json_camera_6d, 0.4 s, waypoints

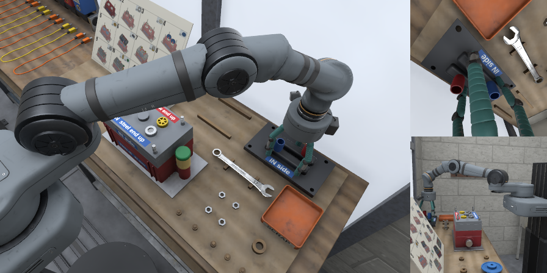R 240 58 778, -2 59 81, -67 59 -44, 95. Base. Camera 1560, 2 -59 -81
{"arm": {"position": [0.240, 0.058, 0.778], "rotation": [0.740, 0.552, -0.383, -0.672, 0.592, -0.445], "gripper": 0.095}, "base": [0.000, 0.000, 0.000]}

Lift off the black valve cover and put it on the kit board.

{"arm": {"position": [0.240, 0.058, 0.778], "rotation": [0.746, 0.548, -0.379, -0.666, 0.597, -0.448], "gripper": 0.115}, "base": [0.000, 0.000, 0.000]}
